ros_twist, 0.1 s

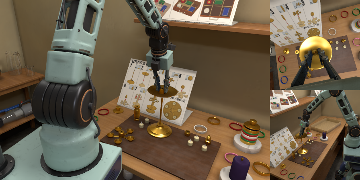R 561 -102 248, 33 -6 -94, -17 -98 0, 25. Base. Camera -314 -284 624, 86 31 -41, 35 -94 2

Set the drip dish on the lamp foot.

twist: {linear: {x: 0.002, y: 0.001, z: -0.018}, angular: {x: 0.00, y: 0.00, z: 0.00}}
gripper: {position: 0.014}
cmd_vel: {linear: {x: 0.000, y: 0.000}, angular: {z: 0.00}}
